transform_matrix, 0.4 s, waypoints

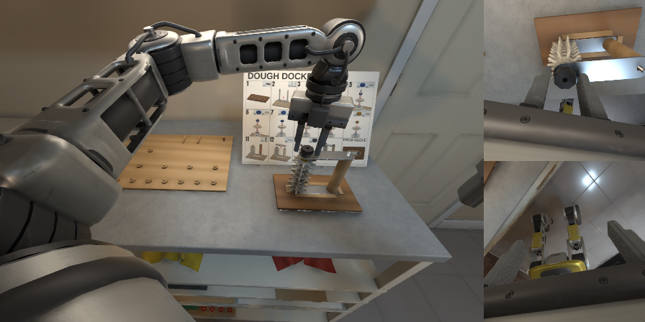R 319 -121 288, 0 0 -100, 0 -100 0, 110. L 483 122 163, 0 0 -100, 26 -97 0, 36. Base. Head 35 40. Camera 110 49 413, 63 44 -64, 57 -82 0
right matrix: 1.000 0.000 0.000 0.319 0.000 -1.000 0.000 -0.121 0.000 0.000 -1.000 0.288; gripper: 0.110
left matrix: 0.967 0.256 -0.001 0.483 0.256 -0.967 0.001 0.122 0.000 -0.001 -1.000 0.163; gripper: 0.036
base: 0.000 0.000 0.000
head: 0.612 0.697

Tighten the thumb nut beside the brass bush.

left matrix: 0.455 0.891 -0.001 0.483 0.891 -0.455 0.001 0.122 0.000 -0.001 -1.000 0.163
base: 0.000 0.000 -0.001
